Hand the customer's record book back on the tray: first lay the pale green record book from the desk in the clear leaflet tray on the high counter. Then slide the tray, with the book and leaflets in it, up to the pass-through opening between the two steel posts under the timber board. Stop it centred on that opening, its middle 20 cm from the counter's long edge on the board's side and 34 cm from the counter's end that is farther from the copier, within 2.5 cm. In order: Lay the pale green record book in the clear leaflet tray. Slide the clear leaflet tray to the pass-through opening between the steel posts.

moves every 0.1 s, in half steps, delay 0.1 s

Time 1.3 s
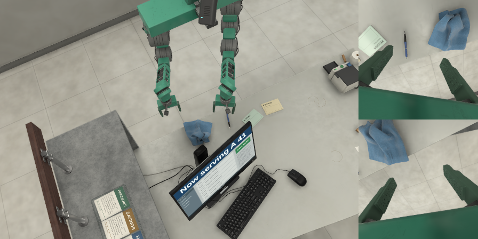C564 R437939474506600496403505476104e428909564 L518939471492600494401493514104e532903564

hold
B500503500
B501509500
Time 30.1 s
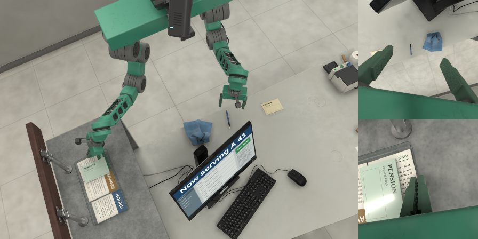C564 R341867381448582476459501591003e400853479 L525865441492600494401493514104e511839529

R493500512e503500510
hold
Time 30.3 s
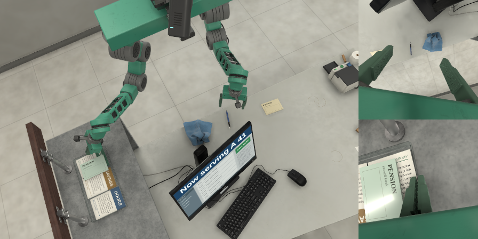C564 R339867384447582476459501591002e400853481 L525865441492600494401493514104e511839529

hold
hold
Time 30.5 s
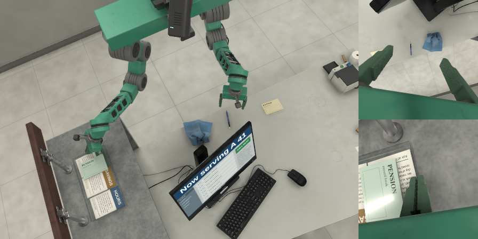C564 R339867384447582476459500591002e400853481 L525865441492600494401493514104e511838529

R500500500502500501510
R500500500502500501508
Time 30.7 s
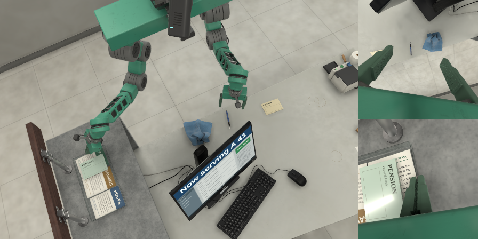C564 R339867384447582476459500591002e400853481 L525865441492600494401493514104e511839529

hold
hold
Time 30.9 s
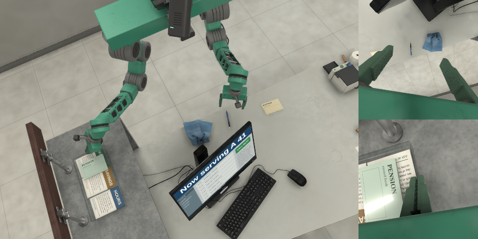C564 R339867384447582477459500591004e400853481 L525865441492600494401493514104e511839529

hold
hold
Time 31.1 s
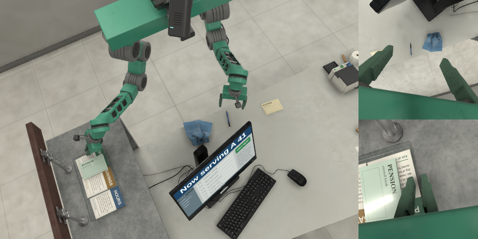C564 R339867384447582477459500591014e400853481 L525865441492600494401493514104e511839529

R500492500
R500476500
